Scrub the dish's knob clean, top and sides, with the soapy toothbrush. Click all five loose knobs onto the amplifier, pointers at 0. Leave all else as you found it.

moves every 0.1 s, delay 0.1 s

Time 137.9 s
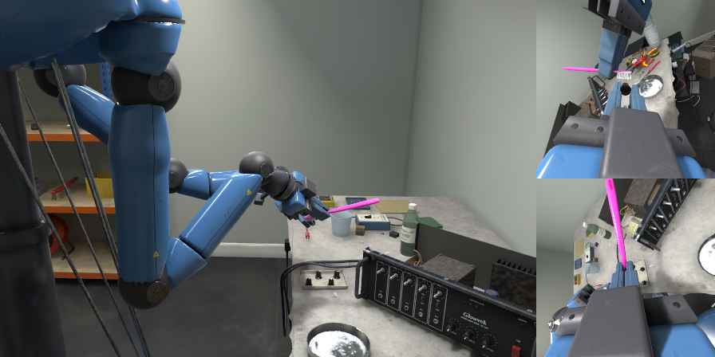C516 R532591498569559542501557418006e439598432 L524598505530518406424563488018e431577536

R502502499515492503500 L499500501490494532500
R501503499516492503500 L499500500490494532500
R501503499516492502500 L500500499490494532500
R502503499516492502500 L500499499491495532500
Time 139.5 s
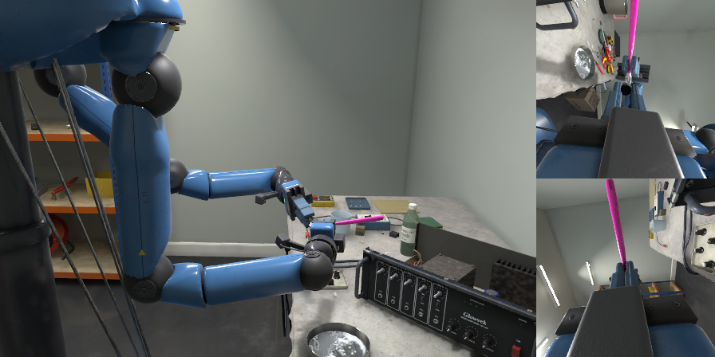C516 R536597499527497596508600500006e441599437 L524598505530517406483404477018e431577536

R500501503510495502500 L500500500490495532500
R500500503505497501500 L499499500490495532500
R499499504 L499499500492495528500
R493499502 L499500500498498508500
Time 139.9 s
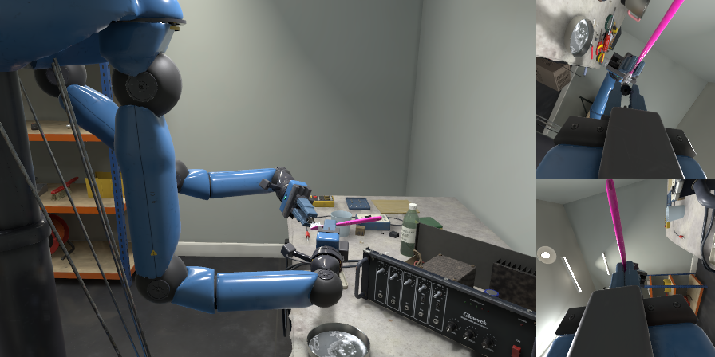C516 R536598501518481596503598519006e446599438 L524597505530517406538408495018e431577536

R489500501 L500500500504502487500
R502499503 L500499500506504478500
R515498504 L500499500507504477500
R503500501 L500501499507504477500
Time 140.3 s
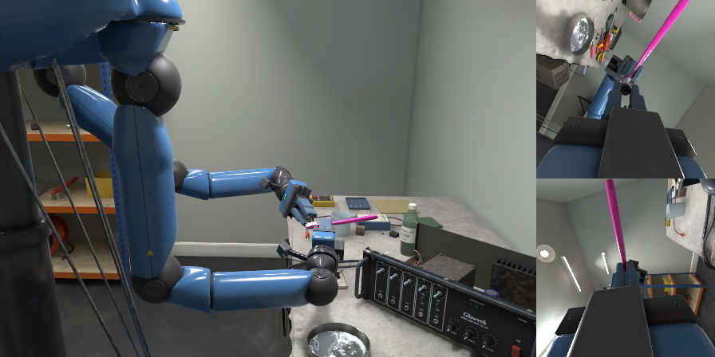C516 R534598502518481596504598519006e445599438 L524597506530517406531405493018e431577536

R486502498 L500501499507505477500
R495500500 L500499499507505477500
R512497503 L499499499507504476500
R503499501 L500500499507504477500
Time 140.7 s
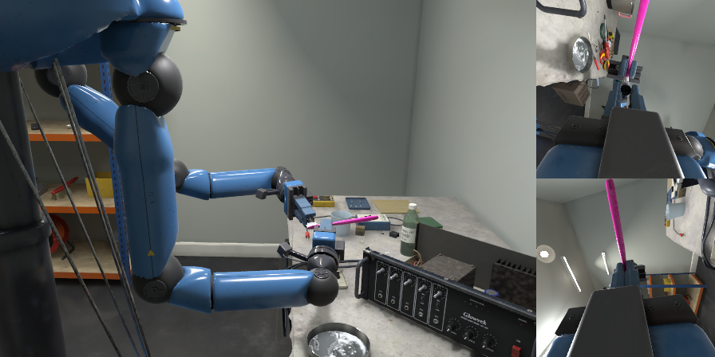C516 R534598502518481596503598519006e445599438 L524598506529517406500402482018e431577536

R487501498 L501501499507504477500
R497500500 L500500499507504477500
R513498504 L499499499507504477500
R503499501 L500500499507504477500
